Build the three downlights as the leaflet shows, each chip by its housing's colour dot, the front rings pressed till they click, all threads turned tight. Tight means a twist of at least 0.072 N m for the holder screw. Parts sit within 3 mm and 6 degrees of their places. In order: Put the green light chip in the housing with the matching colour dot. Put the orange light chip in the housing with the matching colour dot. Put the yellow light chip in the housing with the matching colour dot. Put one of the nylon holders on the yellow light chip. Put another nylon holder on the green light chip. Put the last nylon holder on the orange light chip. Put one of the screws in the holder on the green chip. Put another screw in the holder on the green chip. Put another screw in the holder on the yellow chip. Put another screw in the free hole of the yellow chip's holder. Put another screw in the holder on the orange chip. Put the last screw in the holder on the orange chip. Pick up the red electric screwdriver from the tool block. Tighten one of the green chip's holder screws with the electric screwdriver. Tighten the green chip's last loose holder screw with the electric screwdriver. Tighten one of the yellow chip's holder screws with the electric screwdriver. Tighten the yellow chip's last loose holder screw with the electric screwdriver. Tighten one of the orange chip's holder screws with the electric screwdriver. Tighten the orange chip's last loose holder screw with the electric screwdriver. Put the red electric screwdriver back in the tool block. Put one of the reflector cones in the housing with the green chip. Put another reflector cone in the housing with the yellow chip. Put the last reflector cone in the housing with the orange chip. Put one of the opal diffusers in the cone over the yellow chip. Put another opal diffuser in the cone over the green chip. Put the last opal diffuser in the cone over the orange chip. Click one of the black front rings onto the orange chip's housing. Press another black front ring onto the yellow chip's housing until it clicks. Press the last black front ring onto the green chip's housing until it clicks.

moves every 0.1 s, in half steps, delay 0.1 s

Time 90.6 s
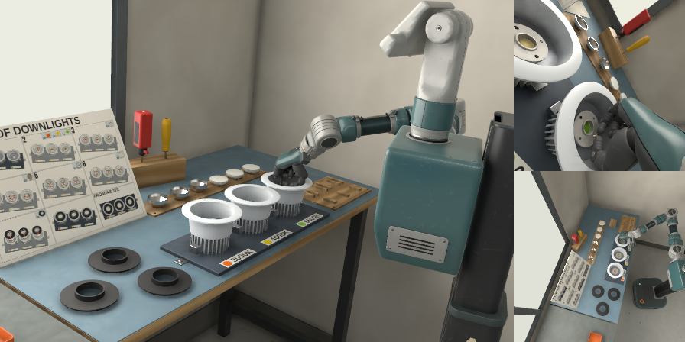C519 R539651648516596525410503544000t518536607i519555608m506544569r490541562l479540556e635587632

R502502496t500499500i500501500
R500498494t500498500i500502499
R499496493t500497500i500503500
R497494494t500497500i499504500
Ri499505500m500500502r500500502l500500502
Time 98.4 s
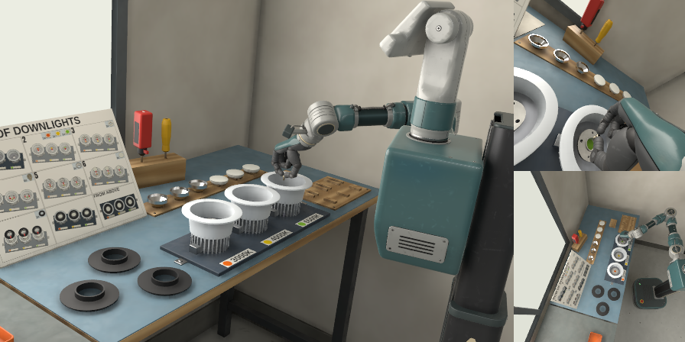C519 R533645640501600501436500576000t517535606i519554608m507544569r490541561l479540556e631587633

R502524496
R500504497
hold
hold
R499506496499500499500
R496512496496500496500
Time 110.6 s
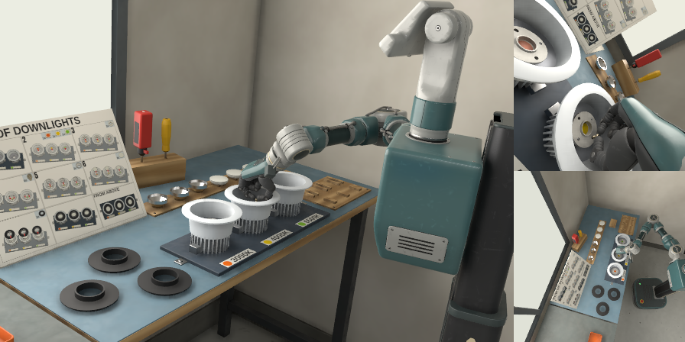C519 R515650615513596527410500543000t517535606i519554608m506543570r490541562l478540556e600599639

hold
hold
R502500496
hold
hold
R500500497
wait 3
R501502499
Rt500501500
R501502499i500499500
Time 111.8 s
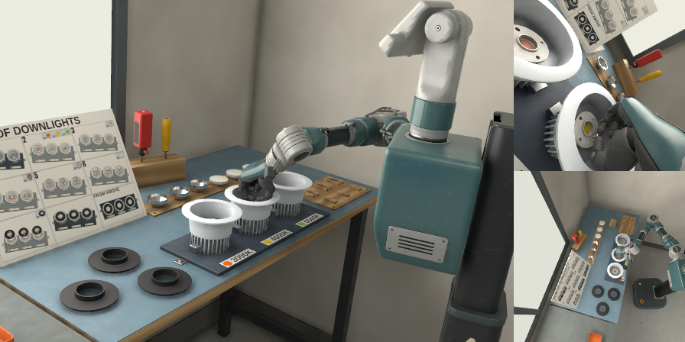C519 R515652615513596527410500543000t517535606i519554608m506543570r490541562l478540556e600599639

R502500496t500499500i500501500
Rt500499500i500502500
Rt500497500i500503500
R500500497t500496500i499507500m500500502r500500502l500500501
Rt500498500l500499502
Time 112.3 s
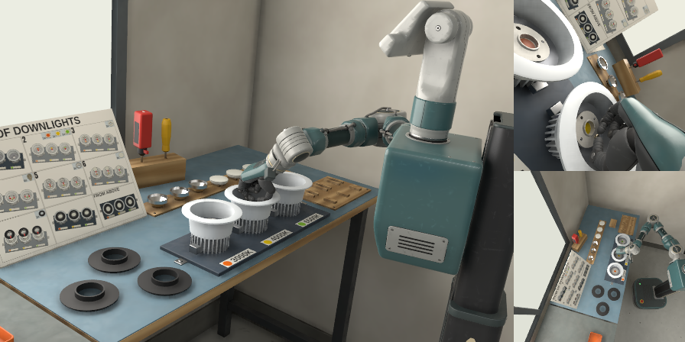C519 R515652615513596527410500543001t517534606i519556608m506543570r490541562l478540556e600599638

Rm500500502r500500502
Ri500501500m500500502r500500502
R499496496l501500501
R497494494
Rt500501500
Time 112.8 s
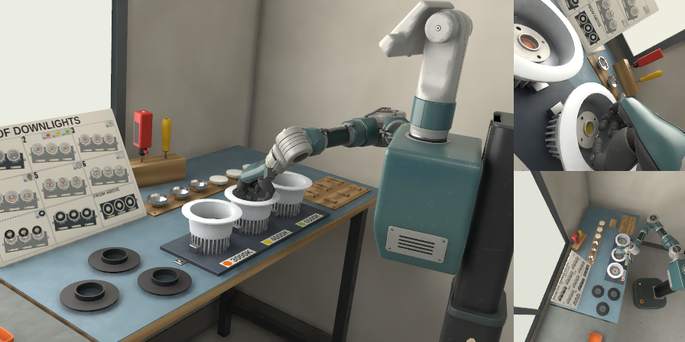C519 R515652615513596526410500543005t517532606i518561608m506543573r490540565l478539558e600600638

Rt500501500
Rm500500501
Rr500500501l500500501
hold
R502486496
R500462494
R503438506500502500500t500498500i499502499
R510424529499504501500
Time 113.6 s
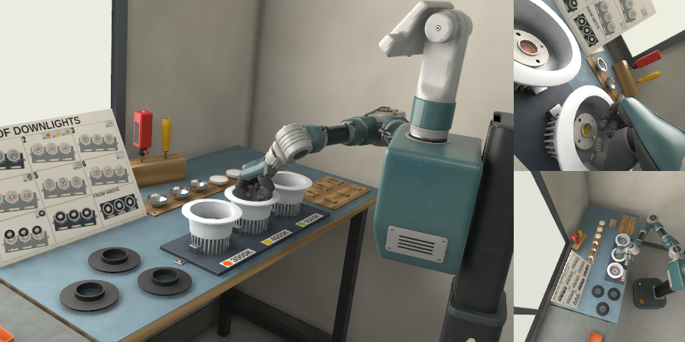C519 R514648614513596526410500543004t517533606i518561608m506543574r490541566l479539559e599599639

R520438560499508501500i500501500
R530470589497510503500
R537500608497512503500
R539510613497514503500
R538512612497514503500
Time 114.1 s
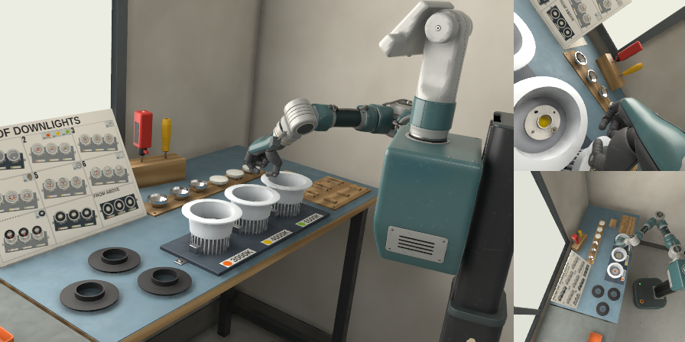C519 R521638634513596523414500551007t517531606i518563608m507543574r490541566l479539560e616592637

R537512610496514504500
R538510612496514504500
R538508612497514503500
R538508612497514503500
R538510612498514504500
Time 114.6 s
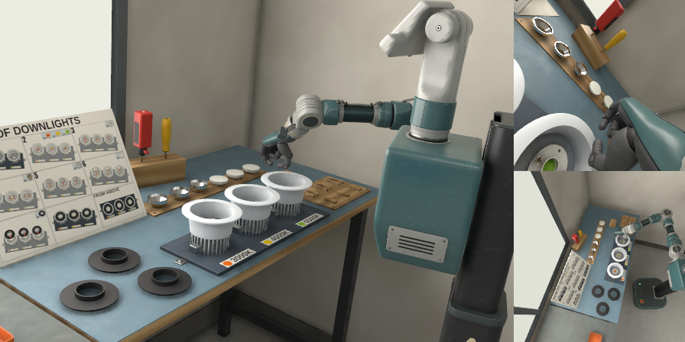C519 R530641663514597518420500561007t517531606i518563608m507543574r490541566l479539560e627589635

R538510612498514504500
R538510612498514504500
R537512610497514503500
R538516609497514503500
R534532599497514503500
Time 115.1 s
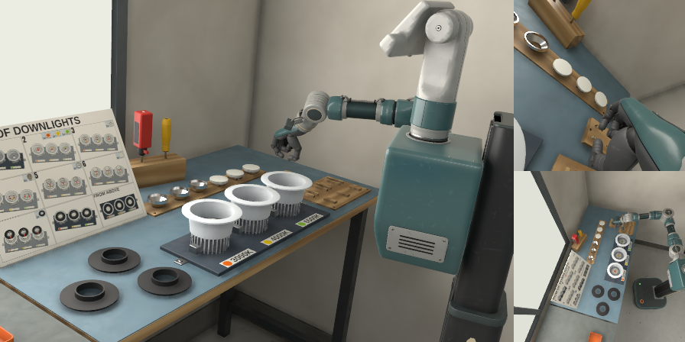C519 R539644689513598513428500569007t517531606i518563608m507543574r490541566l479539560e627589635

R531558586498512504500
R522576559500508503500
R512578530
R504558507
R503528497
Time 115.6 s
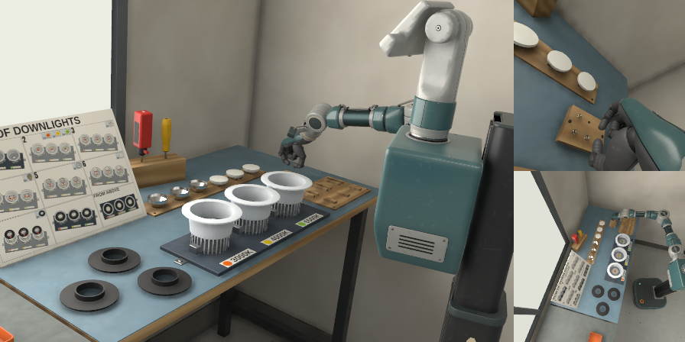C519 R545659708512599510434500575007t517531606i518563608m507543574r490541566l479539560e621593636

R502504496
hold
hold
R497506497
R496512498
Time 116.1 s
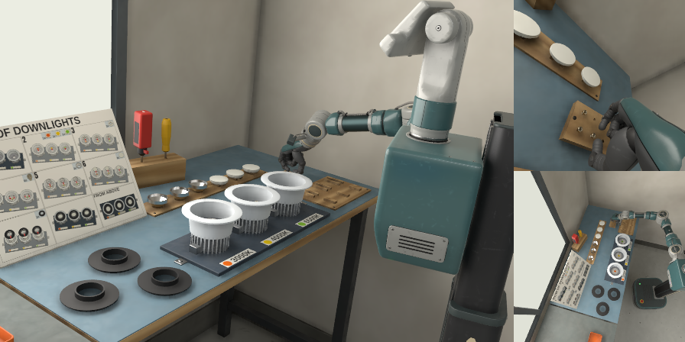C519 R545662708512599511434500575007t517531606i518563608m507543574r490541566l479539560e621593637

R496514498
R499508499
R500504497
hold
hold
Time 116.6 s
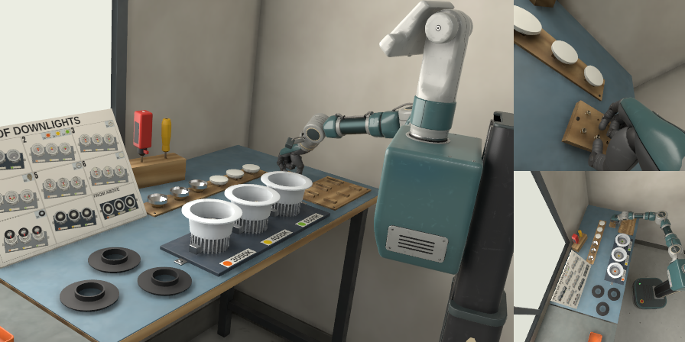C519 R544665709512599510434500575007t517531606i518563608m507543574r490541566l479539560e619594637

Rt500502500i500497500
Rt500505500i500495500
Ri500495500
Ri501495500
Ri501495500
Rt500501500i501495500
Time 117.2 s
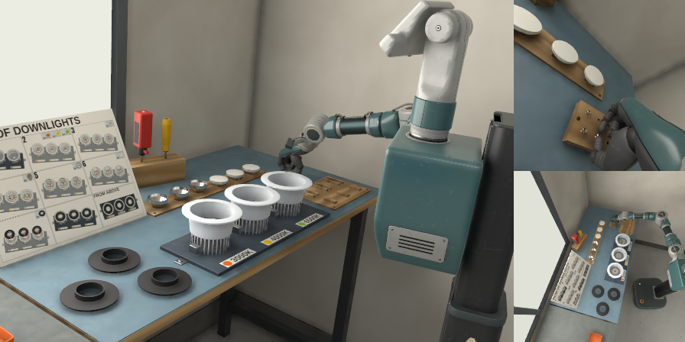C519 R544665709512599511434500575000t517536606i519557608m507543574r490541566l479539560e619594637

Rt500497500i500499499
Rt501499499i500499499m500500499r500500499l500500499
Rm500500498r500500497l500500498
Rt500502499i500498499m500500497l500500497
Rr500500497
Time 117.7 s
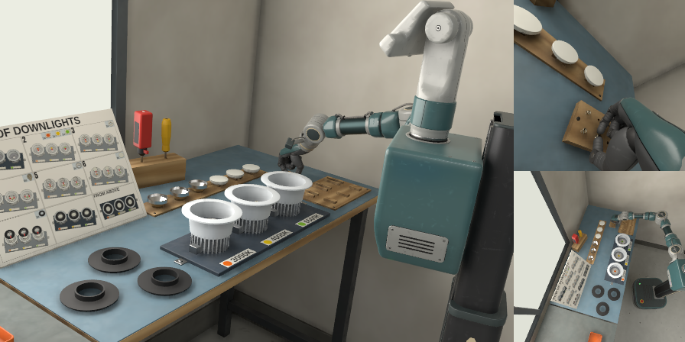C519 R544665709512599511434500575000t518535606i519555608m507543573r490541565l478539559e619594637

Rm500500498
hold
Rl501500499
R502492496m500500499
R502484496
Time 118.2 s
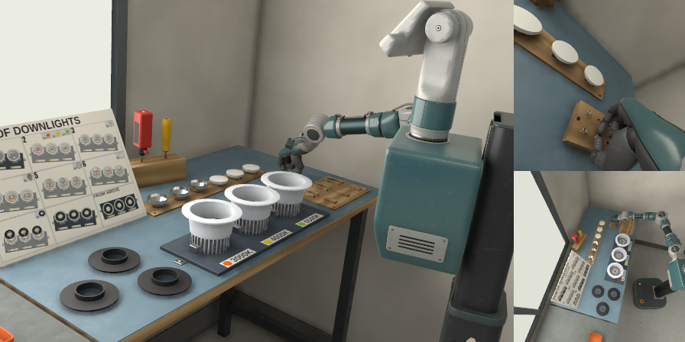C519 R544665709512599511434500575000t518535606i519554608m507543570r490540562l478539556e619594637

R500464497
R500442497
R499416493
R498400483
R489406459499500501500
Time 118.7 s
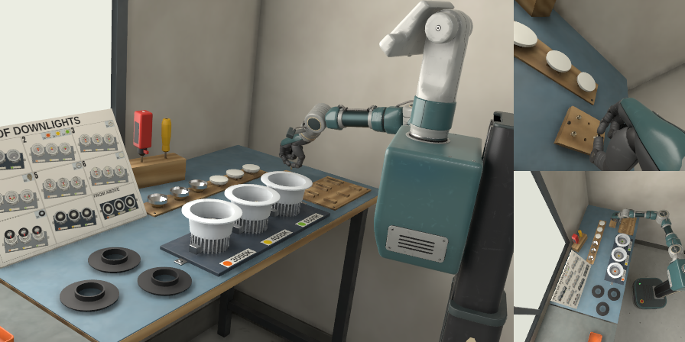C519 R544655708512599511434500575000t518535606i519554608m507543569r490540562l479539556e621592636

R477436426
R466468398496500501500
R463486390497502503500
R462494388496502504500
R463496387
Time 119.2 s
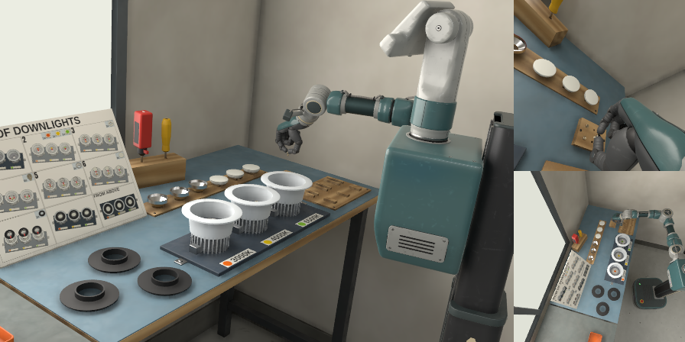C519 R538641690510599509434500575000t518535606i519554608m507543569r490540562l479539556e626589635

R463498387497500503500
R462498385496500504500
R463498387
R463496387494500503500
R463496387
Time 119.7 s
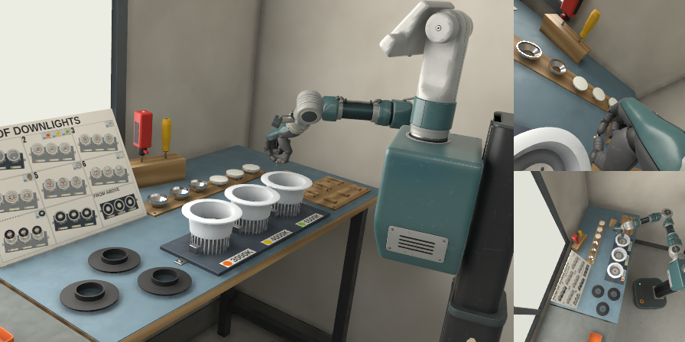C519 R528640662507600507435500576000t518535606i519554608m507543569r490540562l479539556e625589635

R463496387497500503500
R463496387497500503500e447520511
R463496387496500504500e440520509
R463496387e432522509
R463498387497500503500e421522505
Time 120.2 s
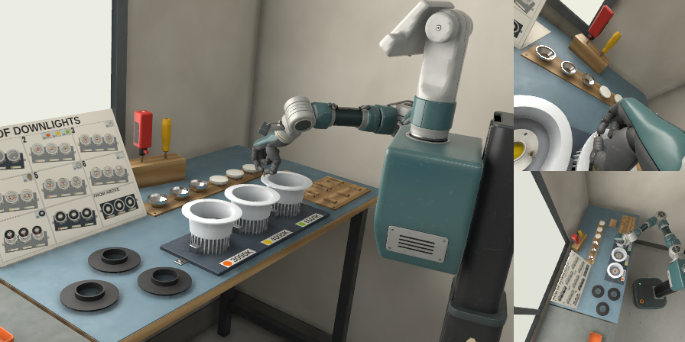C519 R519639634504600504435500576000t517535606i519554608m507543569r490540562l479539556e613594638

R463504392497500503500e416526501
R467516402497502503500
R477534426497500503500
R489548456
R498544483
